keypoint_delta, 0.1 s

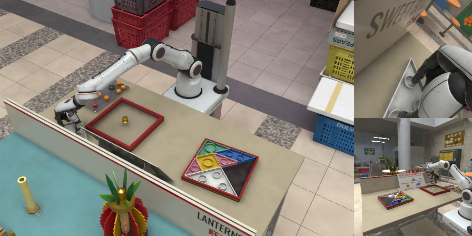R -509 1304 1405, 1 100 0, -90 0 43, 45, tips 21 21 176, 21 112 178, 9 62 105, -14 57 94, -31 55 84. Base. Camera 1348, 2 66 75, 100 -2 0

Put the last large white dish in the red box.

R499509498503500498495499502t500500500i500500500m500501500r500500500l500500500 B500500500
